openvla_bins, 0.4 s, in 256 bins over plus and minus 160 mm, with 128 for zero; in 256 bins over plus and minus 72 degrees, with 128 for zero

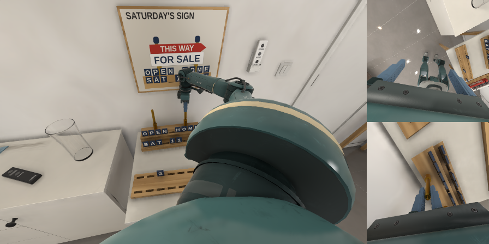R 14 -81 780, 1 77 64, -9 64 -76, 14. L -387 106 42, 0 77 64, 53 -55 65, 110. Base. Head -58 40. Camera 649, 0 -77 -64

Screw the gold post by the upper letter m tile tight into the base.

130 128 128 127 121 122 0 128 128 128 128 128 128 255 128 128 128 128 128
